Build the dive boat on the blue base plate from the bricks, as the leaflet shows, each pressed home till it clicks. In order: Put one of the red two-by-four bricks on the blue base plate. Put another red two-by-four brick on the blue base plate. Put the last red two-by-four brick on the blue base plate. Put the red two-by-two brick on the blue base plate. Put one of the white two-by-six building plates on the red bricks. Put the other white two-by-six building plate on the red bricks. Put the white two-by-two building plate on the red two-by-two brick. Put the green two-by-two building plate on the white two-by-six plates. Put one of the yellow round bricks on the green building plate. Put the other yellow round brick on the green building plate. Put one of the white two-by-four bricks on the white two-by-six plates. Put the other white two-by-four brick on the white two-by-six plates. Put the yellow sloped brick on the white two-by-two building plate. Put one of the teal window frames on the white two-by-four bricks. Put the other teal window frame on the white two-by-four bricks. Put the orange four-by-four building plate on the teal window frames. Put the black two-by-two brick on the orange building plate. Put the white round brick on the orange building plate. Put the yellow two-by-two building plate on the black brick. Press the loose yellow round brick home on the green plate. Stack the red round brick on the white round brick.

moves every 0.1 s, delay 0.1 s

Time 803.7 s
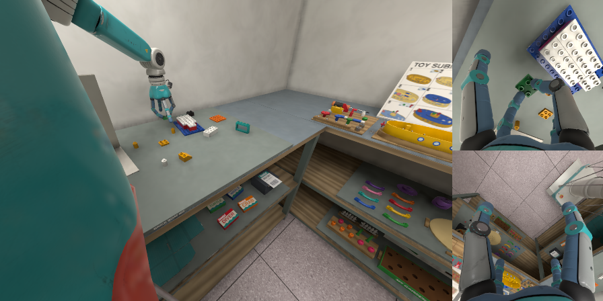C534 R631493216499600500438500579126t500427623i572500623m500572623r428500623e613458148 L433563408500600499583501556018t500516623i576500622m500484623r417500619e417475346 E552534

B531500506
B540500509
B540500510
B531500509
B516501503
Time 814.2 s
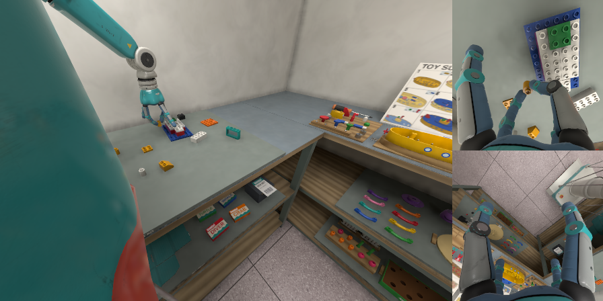C534 R631493216499600500438500579126t500427623i572500623m500572623r428500623e613458148 L434561390500600500541500591011t500513623i584500618m500488623r416500618e407461340 E552534

L509491525500468500500
L509495526500468499500
L509498526500468499500
L510499528501468500500
L511499529501469500500
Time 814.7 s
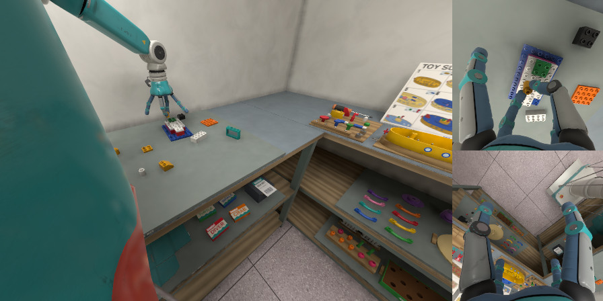C534 R631493216499600500438500579126t500427623i572500623m500572623r428500623e613458148 L439558405500600500477500597011t500513623i580500620m500488623r417500619e415470345 E552534

L510501527500472500500
L508504523500478500500
L504508514500487500500
L501509505
L499506500501499500500
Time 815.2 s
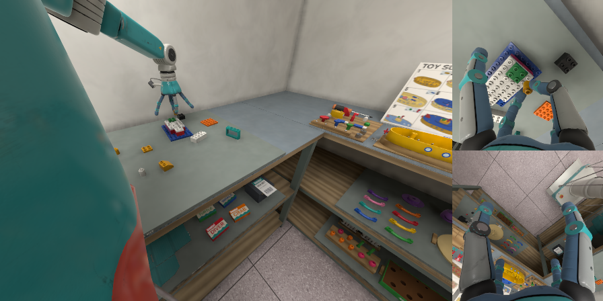C534 R631493216499600500438500579126t500427623i572500623m500572623r428500623e613458147 L443561415500600500447500585011t500513623i580500620m500488623r417500619e427480349 E552534

hold
hold
hold
L499492500
L499483500
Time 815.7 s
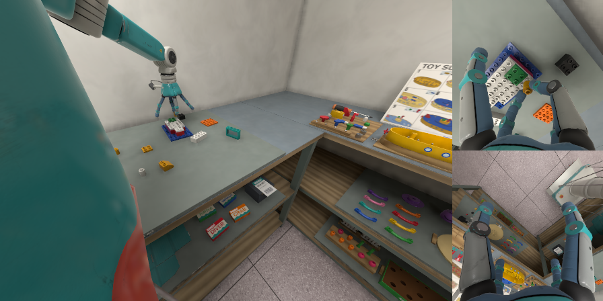C534 R631493216499600500438500579126t500427623i572500623m500572623r428500623e613458148 L443562415500600501446499584011t500513623i580500620m500488623r417500619e427481349 E552534

L500469500
L500458500499500500500
L500452500
L500453499
L499464499
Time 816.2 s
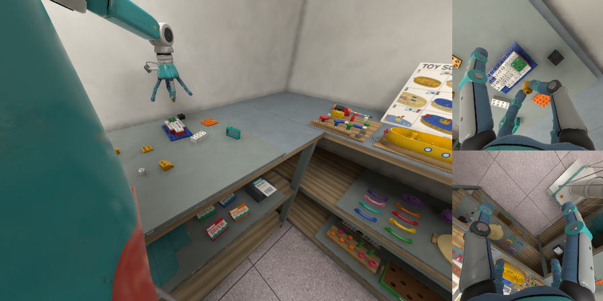C534 R631493216499600500438500579126t500427623i572500623m500572623r428500623e613458148 L443541415500600500446500584011t500513623i580500620m500488623r417500619e422468348 E552534

L499477500
L500490500
hold
hold
hold
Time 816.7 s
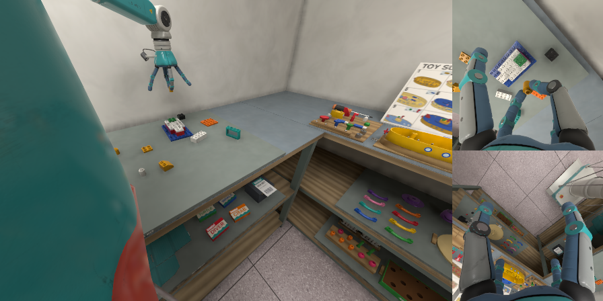C534 R631493216499600500438500578126t500427623i572500623m500572623r428500623e613458148 L443535415500600500446500584011t500513623i580500620m500488623r416500618e421466348 E552534

hold
hold
R499503499e500506500 L499503500e501502500
R499510499e501515500 L499510500e500511500
R500518500e501521500 L500517500e499519500
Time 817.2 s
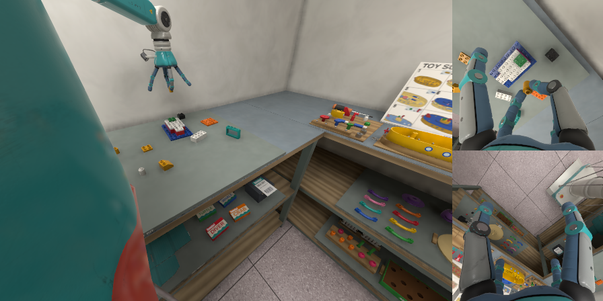C534 R631494216499600500438500579126t500427623i572500623m500572623r428500623e613459148 L443535416500600500446500584011t500513623i580500620m500488623r416500618e422466348 E552534

R500523500e501523500 L499523499e500523500
R499523500e501524500 L500523499e500524500
R499521499e501525500 L499521499e499525500
R500520499e501525501 L499520500e499524500
R500521499e501525501 L499521500e499524500
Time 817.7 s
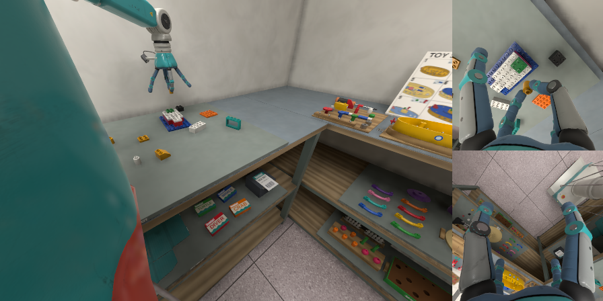C534 R631495216499600500438500579126t500427623i572500623m500572623r428500623e614460148 L443536415500600500446500584011t500513623i580500620m500488623r416500618e421467348 E552534

R499521500e501525501 L500521500e499524500
R499521500e501525501 L500521499e499524500
R499517499e501524501 L500517499e498523500
R499510499e501518501 L499510500e498517500
Le500508501
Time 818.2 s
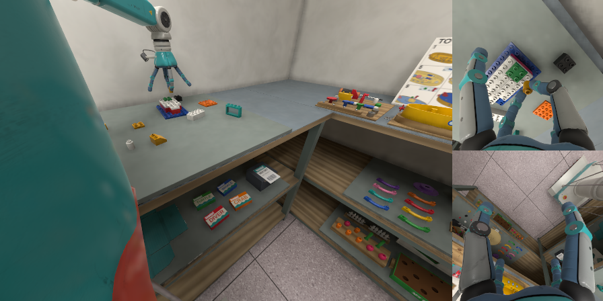C534 R630493216499600500438500579126t500427623i572500623m500572623r428500623e614460148 L443535415500600500446500584011t500513623i580500620m500488623r416500618e420467348 E552535

hold
L500499499
hold
hold
L500503500501500501500
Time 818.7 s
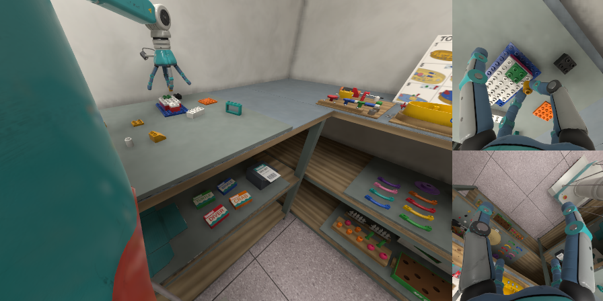C534 R630493216499600500438500579126t500427623i572500623m500572623r428500623e614460148 L443534415500600500446500584011t500513623i580500620m500488623r416500618e420467348 E552534

L501507500
L501509500501500501500
L500509500
L499505500
hold
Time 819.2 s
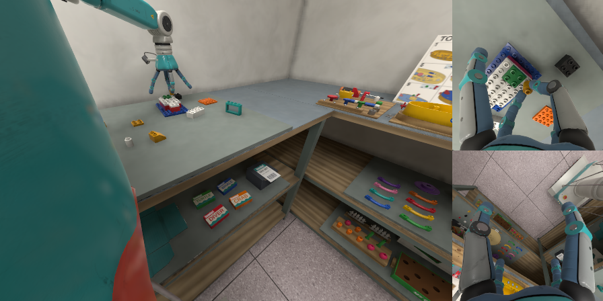C534 R630493216499600500438500578126t500427623i572500623m500572623r428500623e614460148 L443538416498600501446498584011t500513623i580500620m500488623r416500618e421468348 E552534

hold
hold
L499499499
L499500498501500501500
L499501499
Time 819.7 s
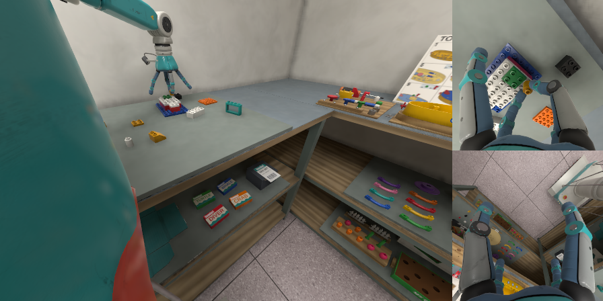C534 R630493216499600500438500578126t500427623i572500623m500572623r428500623e614460148 L443539415498600502446497584011t500513623i580500620m500488623r416500618e420468348 E552534

L499501499500500500500
L499501500
L499501500
hold
hold
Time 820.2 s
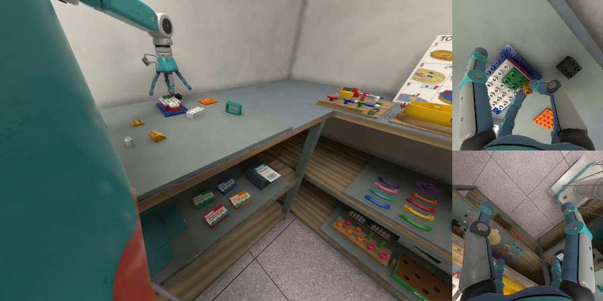C534 R630493216499600500438500578126t500427623i572500623m500572623r428500623e614460148 L443539415498600502446497584011t500513623i580500620m500488623r416500618e420468348 E552534

L500502500t500492496m500515492
L500504500t500489495i498500501m500518490
L499505500t500489494i497500501r499500499
L499506500m500518490
Li497500501
